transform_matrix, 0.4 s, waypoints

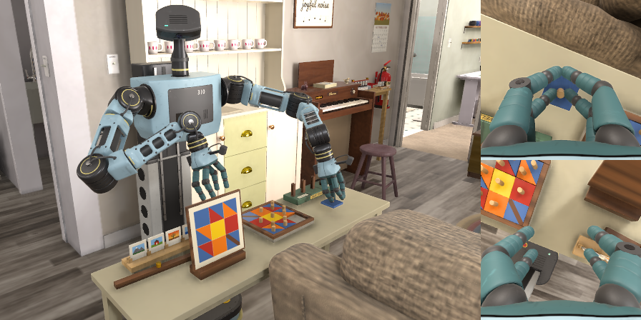R 407 -135 934, 33 14 -93, 38 -93 0, 69, tips 19 -43 131, 19 43 131, -19 43 131, -19 -43 131. L 591 252 858, 34 12 -93, 34 -94 0, 0, tips 19 8 130, 19 -6 130, -19 -12 132, -19 12 131. Base. Camera 1298 -841 1407, -70 64 -31, 68 74 0
right matrix: 0.863 0.378 0.335 0.407 0.352 -0.926 0.137 -0.135 0.362 0.000 -0.932 0.934; gripper: 0.069; thumb: 0.019 -0.043 0.131; index: 0.019 0.043 0.131; middle: -0.019 0.043 0.131; ring: -0.019 -0.043 0.131
left matrix: 0.877 0.339 0.340 0.591 0.317 -0.941 0.121 0.252 0.361 0.002 -0.933 0.858; gripper: 0.000; thumb: 0.019 0.008 0.130; index: 0.019 -0.006 0.130; middle: -0.019 -0.012 0.132; ring: -0.019 0.012 0.131
base: 0.000 0.000 0.000

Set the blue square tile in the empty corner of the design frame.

left matrix: 0.883 0.330 0.334 0.560 0.307 -0.944 0.122 0.159 0.356 -0.005 -0.935 0.862; gripper: 0.001; thumb: 0.019 0.006 0.130; index: 0.019 -0.003 0.129; middle: -0.019 -0.006 0.129; ring: -0.019 0.006 0.129
